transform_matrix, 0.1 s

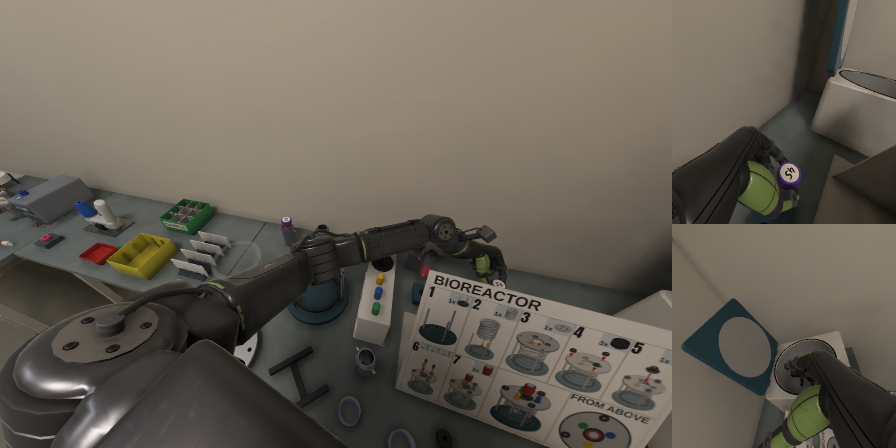R 353 -378 1312, 85 21 -49, 16 -98 -15, 96, tips 15 -12 123, 21 106 124, 4 106 125, -13 107 122, -28 104 102. L 558 -162 931, -34 -62 -70, -88 48 -1, 18, tips 15 -22 125, 15 -67 126, 7 -44 74, -10 -40 66, -21 -39 60. Base. Head 30 44. Camera 94 38 1432, 63 36 -69, 50 -87 0
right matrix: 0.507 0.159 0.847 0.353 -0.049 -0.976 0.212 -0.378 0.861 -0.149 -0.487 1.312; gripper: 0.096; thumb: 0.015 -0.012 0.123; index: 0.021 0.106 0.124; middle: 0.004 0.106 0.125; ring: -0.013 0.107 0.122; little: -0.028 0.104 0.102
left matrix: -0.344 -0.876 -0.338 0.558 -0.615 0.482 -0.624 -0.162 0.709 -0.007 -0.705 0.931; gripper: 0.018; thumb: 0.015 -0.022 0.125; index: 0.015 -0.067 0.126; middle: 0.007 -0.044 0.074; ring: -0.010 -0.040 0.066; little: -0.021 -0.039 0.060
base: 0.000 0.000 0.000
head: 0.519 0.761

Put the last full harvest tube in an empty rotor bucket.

right matrix: 0.506 0.159 0.848 0.353 -0.048 -0.976 0.212 -0.378 0.861 -0.148 -0.486 1.312
left matrix: -0.326 -0.889 -0.322 0.559 -0.626 0.458 -0.631 -0.147 0.709 -0.005 -0.705 0.964; gripper: 0.002; thumb: 0.016 -0.034 0.122; index: 0.016 -0.056 0.122; middle: 0.007 -0.044 0.072; ring: -0.010 -0.040 0.064; little: -0.021 -0.039 0.057
